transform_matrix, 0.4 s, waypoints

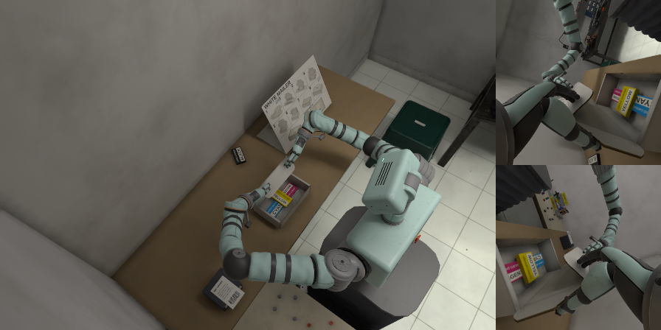R 493 -103 199, 26 44 -86, -36 87 34, 78, tips 11 -7 104, 18 84 105, 4 85 105. L 482 108 198, 30 -40 -86, 28 90 -33, 79, tips 10 7 104, 18 -82 105, 4 -86 105. Base. Camera 14 586 1542, 38 -35 -86, -75 -66 -6
right matrix: -0.898 -0.357 0.258 0.493 -0.220 0.872 0.437 -0.103 -0.381 0.336 -0.861 0.199; gripper: 0.078; thumb: 0.011 -0.007 0.104; index: 0.018 0.084 0.105; middle: 0.004 0.085 0.105
left matrix: -0.912 0.275 0.303 0.482 0.139 0.904 -0.404 0.108 -0.385 -0.327 -0.863 0.198; gripper: 0.079; thumb: 0.010 0.007 0.104; index: 0.018 -0.082 0.105; middle: 0.004 -0.086 0.105
base: 0.000 0.000 0.000

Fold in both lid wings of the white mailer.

right matrix: -0.925 -0.154 0.347 0.484 -0.014 0.928 0.374 -0.087 -0.379 0.341 -0.860 0.196; gripper: 0.065; thumb: 0.015 -0.005 0.105; middle: 0.004 0.084 0.105
left matrix: -0.924 0.075 0.375 0.476 -0.061 0.939 -0.338 0.091 -0.377 -0.335 -0.863 0.194; gripper: 0.064; thumb: 0.013 0.004 0.105; index: 0.018 -0.084 0.105; middle: 0.003 -0.082 0.106
